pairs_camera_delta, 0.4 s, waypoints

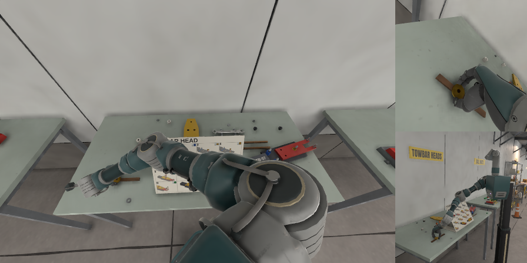R -427 249 747, 1 64 77, -17 -75 63, 32, tips 15 22 124, 24 69 125, 6 68 125, -10 40 65, -21 39 59. Base. Head -45 50. Camera 752, 0 -64 -77

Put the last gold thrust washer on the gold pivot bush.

position x=+1 y=-48 z=-54 rotation rx=+0.0 ry=+0.1 rz=+0.2 grip=-16 thumb thumb_x=+1 thumb_y=+13 thumb_z=-3 index index_x=-1 index_y=-7 index_z=-2 middle middle_x=+0 middle_y=-6 middle_z=-2 ring ring_x=+0 ring_y=+0 ring_z=-6 little little_x=+0 little_y=+0 little_z=-5 | base forward=+0 left=+0 turn_left=+0.0
